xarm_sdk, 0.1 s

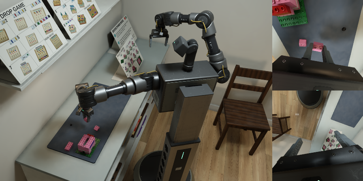R 452 61 1298, 0 0 -100, 0 100 0, 110. L 164 634 898, 0 0 -100, 80 60 0, 31. Base. Camera -1102 649 2266, 73 -21 -66, -22 -97 6
right.set_servo_cartesian([452.3, 60.5, 1298.3, -179.9, -0.1, -180.0])
right.set_gripper_position(850)
left.set_servo_cartesian([164.2, 634.3, 898.0, 179.8, 0.1, 127.0])
left.set_gripper_position(236)
base.move(0.0, 0.0, 0.0)

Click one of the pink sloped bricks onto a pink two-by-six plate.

right.set_servo_cartesian([452.9, 60.7, 1298.5, -180.0, 0.0, -180.0])
left.set_servo_cartesian([109.6, 644.3, 905.9, 179.8, 0.1, 134.0])
left.set_gripper_position(0)
